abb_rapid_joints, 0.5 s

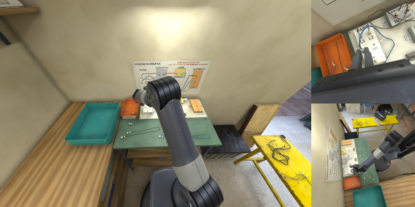R joints -29 51 73 -38 32 62, 648 248 116, 57 -5 -82, -8 -100 0, 10. Torso joints 480. Base. Head 0 45. Camera 22 154 728, 71 0 -71, 0 -100 0
MoveAbsJ [-29.4,50.7,72.7,-37.8,32.2,62.2], vmax, fine, tool0;
g_MoveTo 10.3;
Set_torso [480.0];
Set_base [0.0,0.0,0.0];
Set_head [0.0,45.0];

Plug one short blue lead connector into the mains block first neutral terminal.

MoveAbsJ [-27.4,55.9,75.0,-55.5,19.9,74.3], vmax, fine, tool0;
g_MoveTo 0.0;
Set_base [0.0,0.1,0.0];
Set_head [-0.2,45.0];
